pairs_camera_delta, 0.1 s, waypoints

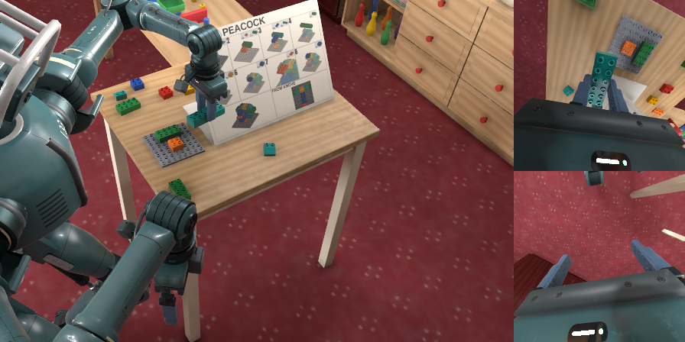R -139 206 975, -6 67 74, 10 -73 68, 110. L -126 -149 1376, -5 67 74, -64 -60 49, 31. Base. Camera 1077, 6 -68 -74

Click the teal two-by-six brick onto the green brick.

R: rotation rx=+0.0 ry=+0.0 rz=+0.0 | L: position x=-50 y=+8 z=+23 rotation rx=+0.0 ry=-0.6 rz=+0.2 grip=-30 | base forward=+0 left=+0 turn_left=+0.0
